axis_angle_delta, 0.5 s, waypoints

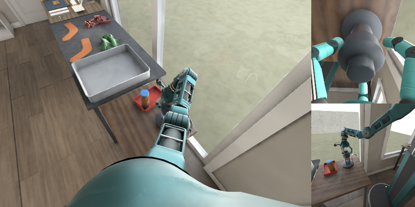R 544 -206 165, 0 0 -100, -15 -99 0, 85, tips 0 -51 152, 44 25 152, -45 26 153. Base. Head -14 55. Camera 100 -18 875, 56 -14 -82, -24 -97 0

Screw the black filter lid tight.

position: -0.1 0.1 0.2; rotation: 0.01 0.01 1.00 18.2; gripper: 6.4; thumb: 0.0 0.7 -0.1; index: -0.9 -0.5 -0.1; middle: 0.9 -0.5 -0.2
base: 0.0 0.0 0.0
